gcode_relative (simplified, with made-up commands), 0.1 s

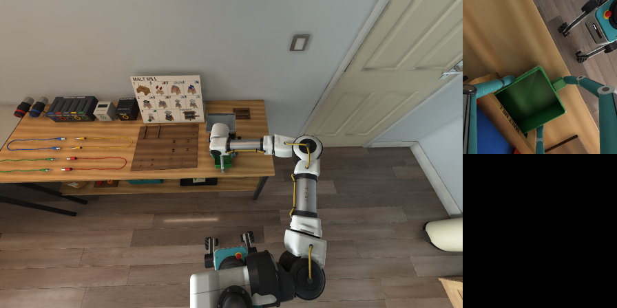R 607 -21 32, -1 -1 -100, -41 91 0, 109, tips 0 -62 199, 51 30 200, -53 31 199. Base. Camera 153 -13 978, 47 -6 -88, -13 -99 0

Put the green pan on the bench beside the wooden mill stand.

G91 G1 X0.0 Y0.0 Z0.0 A0.0 B0.0 C0.0 S96.2
M100 (thumb) 0.5 -10.6 0.0
M100 (index) 11.1 6.5 0.5
M100 (middle) -12.6 8.5 0.0
